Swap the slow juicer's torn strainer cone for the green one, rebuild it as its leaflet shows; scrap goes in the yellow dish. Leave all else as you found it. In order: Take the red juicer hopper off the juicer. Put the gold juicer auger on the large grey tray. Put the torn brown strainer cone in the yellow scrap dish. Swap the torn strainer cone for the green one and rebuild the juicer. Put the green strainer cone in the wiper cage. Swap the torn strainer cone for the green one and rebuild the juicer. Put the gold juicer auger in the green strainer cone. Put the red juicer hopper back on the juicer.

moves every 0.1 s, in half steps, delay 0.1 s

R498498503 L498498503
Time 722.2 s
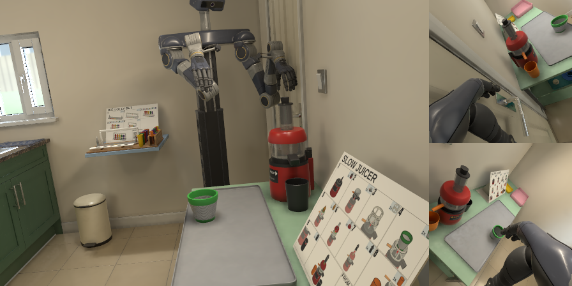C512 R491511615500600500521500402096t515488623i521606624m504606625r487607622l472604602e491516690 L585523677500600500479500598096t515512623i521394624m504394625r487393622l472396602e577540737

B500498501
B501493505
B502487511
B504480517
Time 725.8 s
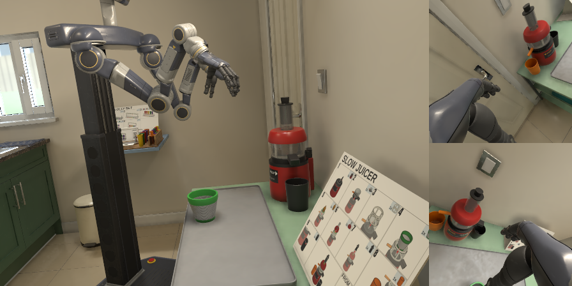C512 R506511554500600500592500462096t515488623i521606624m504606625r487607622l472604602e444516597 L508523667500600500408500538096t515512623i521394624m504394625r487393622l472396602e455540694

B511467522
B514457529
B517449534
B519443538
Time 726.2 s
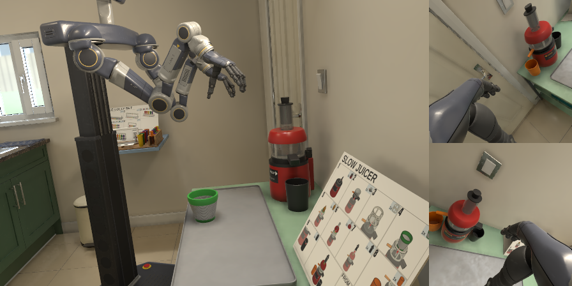C512 R512511546500600500595500469096t515488623i521606624m504606625r487607622l472604602e446516586 L505523659500600500405500532096t515512623i521394624m504394625r487393622l472396602e451540684

B520441541
B520441541
B520443540
B518447537
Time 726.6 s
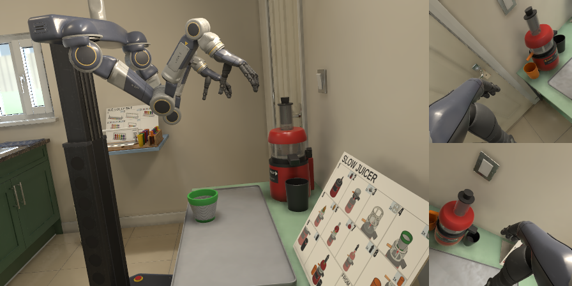C512 R521511535500600500598500481096t515488623i521606624m504606625r487607622l472604602e451516567 L501523646500600500402500519096t515512623i521394624m504394625r487393622l472396602e444540665

B516453532
B513461526
B509472519
B505483512
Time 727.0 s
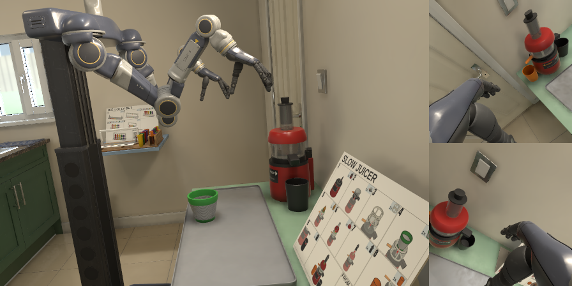C512 R529511526500600500599500490096t515488623i521606624m504606625r487607622l472604602e457516552 L499523635500600500401500510096t515512623i521394624m504394625r487393622l472396602e440540648

hold
hold
hold
hold
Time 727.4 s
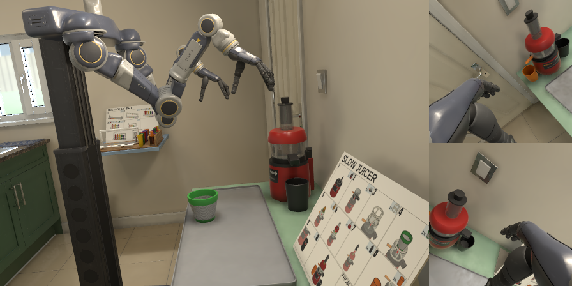C512 R530511527500600500600500491096t515488623i521606624m504606625r487607622l472604602e458516549 L498523635500600500400500509096t515512623i521394624m504394625r487393622l472396602e439540645

hold
hold
hold
hold
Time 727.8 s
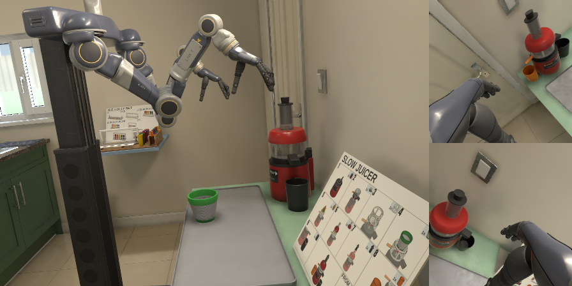C512 R530511526500600500600500491096t515488623i521606624m504606625r487607622l472604602e458516549 L499523635500600500400500509096t515512623i521394624m504394625r487393622l472396602e439540645

hold
R497500501 L497500501
R499508497e501508498 L499508497e502508501
R497522497e503522499 L497520497e502522501
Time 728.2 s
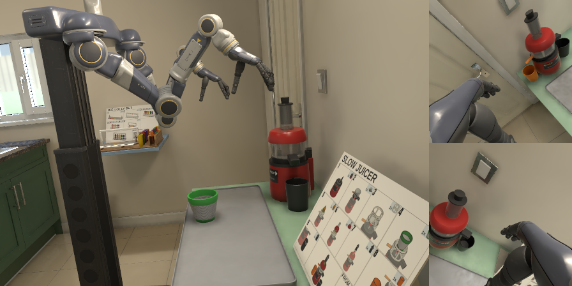C512 R530511527500600500600500491096t515488623i521606624m504606625r487607622l472604602e458516549 L499523635500600500400500509096t515512623i521394624m504394625r487393622l472396602e439540645

R497534497e502534501 L497532497e502534501
R499542497e498542499 L499544497e497542497
R498552499e494548498 L498552499e488548492
R496548499e496546499 L496546499e493544496
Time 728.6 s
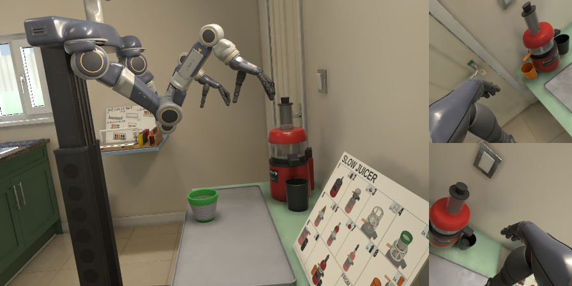C512 R531520526500600500600500491096t515488623i521606624m504606625r487607622l472604602e458523549 L499532635500600500400500509096t515512623i521394624m504394625r487393622l472396602e439547644

R496540499e500540500 L496538499e500540500
R496536499e503538499 L498538499e502538501
R498538499e503538499 L498538499e502540501
R499540497e503540499 L499538497e502540501
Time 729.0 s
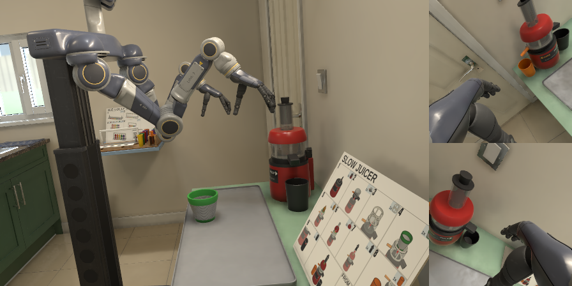C512 R530530527500600500600500491096t515488623i521606624m504606625r487607622l472604602e457533548 L499542635500600500400500509096t515512623i521394624m504394625r487393622l472396602e437556643

R499538497e502538501 L499538497e504540501
R496538499e502540501 L496538499e502540501
R496538499e500540500 L496538499e502540501
R496538499e503540499 L498538499e502540501
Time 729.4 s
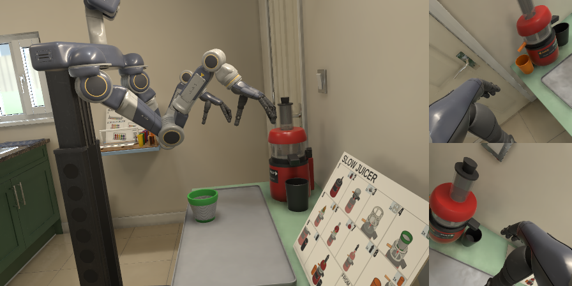C512 R530539526500600500600500491096t515488623i521606624m504606625r487607622l472604602e457542549 L498551635500600500400500509096t515512623i521394624m504394625r487393622l472396602e438565643

R499538497e503538499 L499538497e503540503
R499532497e504536499 L499532497e509536505
R498522499e506526500 L498520499e514528509
L496508499
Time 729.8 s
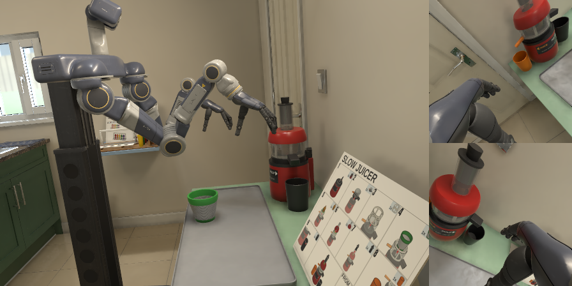C512 R530547526500600500600500491096t515488623i521606624m504606625r487607622l472604602e458551548 L499559635500600500400500509096t515512623i521394624m504394625r487393622l472396602e438574644

L496500499
hold
hold
hold
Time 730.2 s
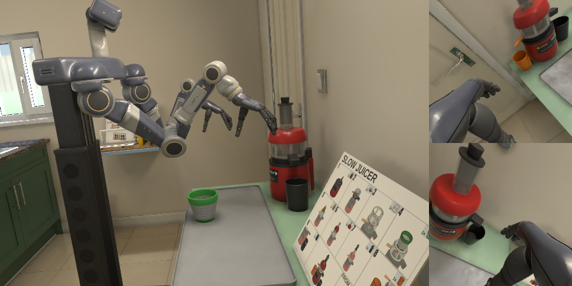C512 R530547527500600500600500491096t515488623i521606624m504606625r487607622l472604602e458552549 L498559635500600500400500509096t515512623i521394624m504394625r487393622l472396602e439576645

E498500
E481503
E452509
E421514
R497500497 E403517
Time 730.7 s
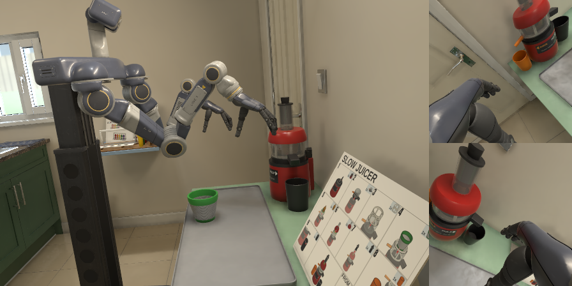C512 R530547527500600500600500491096t515488623i521606624m504606625r487607622l472604602e458552549 L498559635500600500400500509096t515512623i521394624m504394625r487393622l472396602e439576645

E404517
E426513
hold
hold
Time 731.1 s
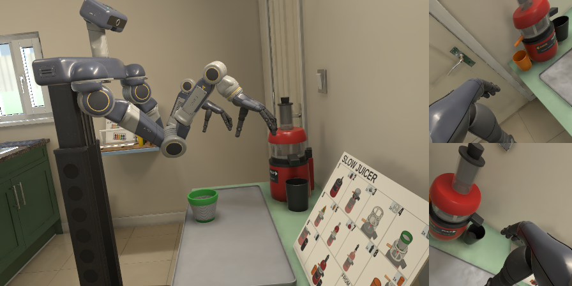C512 R530547526500600500600500491096t515488623i521606624m504606625r487607622l472604602e458552548 L498559635500600500400500509096t515512623i521394624m504394625r487393622l472396602e439576645

hold
hold
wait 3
R498498499
R501492498501500498500
